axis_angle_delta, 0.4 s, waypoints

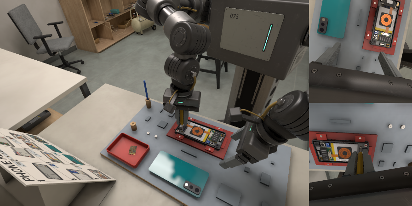R 526 16 87, 0 0 -100, 53 -85 0, 13. L 526 198 101, 11 -45 -88, -96 -26 1, 94. Camera 849 308 552, -45 -61 -65, -74 66 -10

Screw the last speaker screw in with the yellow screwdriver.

right position: -0.1 0.1 0.4; rotation: 0.00 0.00 1.00 35.1; gripper: 0.0
left position: 0.0 0.0 0.0
